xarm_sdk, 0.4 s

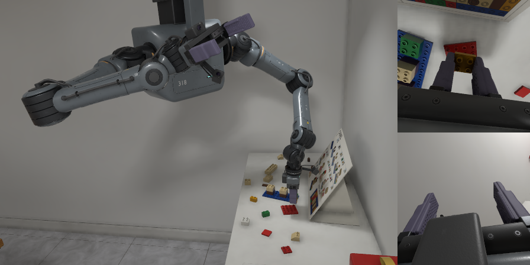R 583 -264 807, 97 -3 23, 6 -93 -36, 94. L 289 300 64, 0 0 -100, 56 -83 0, 31. Base. Camera 1076 -701 848, -78 53 -34, 59 80 -10
right.set_servo_cartesian([583.0, -264.2, 807.4, -57.8, -64.7, -121.2])
right.set_gripper_position(850)
left.set_servo_cartesian([288.6, 300.4, 64.3, 179.9, 0.0, 34.0])
left.set_gripper_position(278)
base.move(0.0, 0.0, 0.0)

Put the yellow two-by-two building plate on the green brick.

right.set_servo_cartesian([583.1, -264.3, 807.6, -57.8, -64.7, -121.2])
left.set_servo_cartesian([235.9, 368.9, 79.8, 179.9, -0.1, 23.2])
left.set_gripper_position(13)
base.move(0.0, -0.3, 0.0)
